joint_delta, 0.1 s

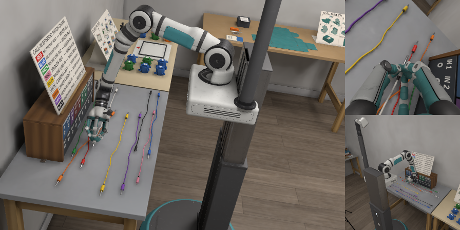R joints 9 70 92 -116 -51 131, 557 97 58, -2 71 -71, 96 -20 -22, 5, tips 0 -10 144, 7 -3 142, 5 7 143, -3 14 145, -11 -8 145. Torso joints 908. Camera 221 1493 1169, 0 -84 -55, -99 -8 13

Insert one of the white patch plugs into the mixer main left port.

R499500500499499501495t500512492i483506488m489485487r510477483l521512484
